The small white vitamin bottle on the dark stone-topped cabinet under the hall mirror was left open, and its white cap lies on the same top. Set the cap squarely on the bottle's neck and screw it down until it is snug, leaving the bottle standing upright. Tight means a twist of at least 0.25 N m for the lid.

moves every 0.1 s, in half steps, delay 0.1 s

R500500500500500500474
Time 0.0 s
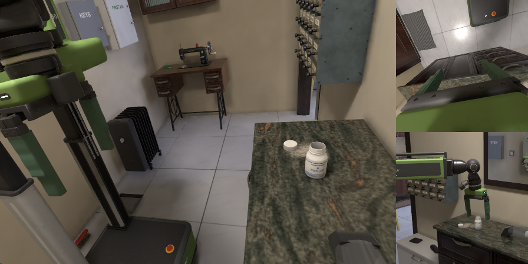C529 R445549324505600492523506597110e428482350

R515500502498490500500
R539500509496472499500
R572498517492450500500
R600498526489430499500
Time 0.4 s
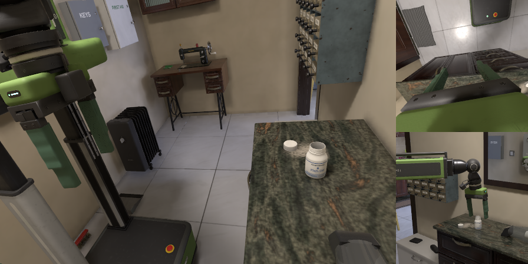C529 R449549324506599491514508599084e430482350

R618496536487416499500
R626496542485410500500
R628496550485408500500
R627494554484408500500
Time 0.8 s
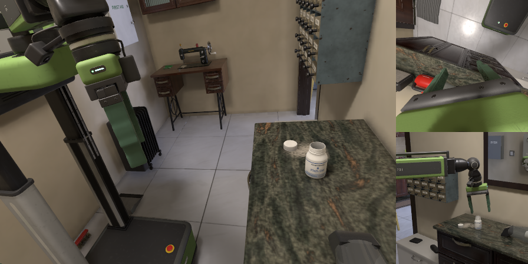C529 R469548330510599487466515593084e443482356

R627494561484408500500
R626494567481410499500
R624494574481410499500
R622492581481410499500
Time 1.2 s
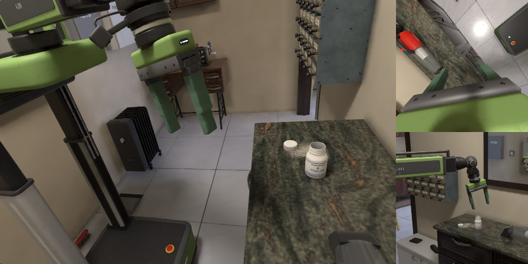C529 R491548340517597484423523559084e459482365

R619492587481410499500
R618490592479410499500
R616492599477410500500
R613492603477410498500
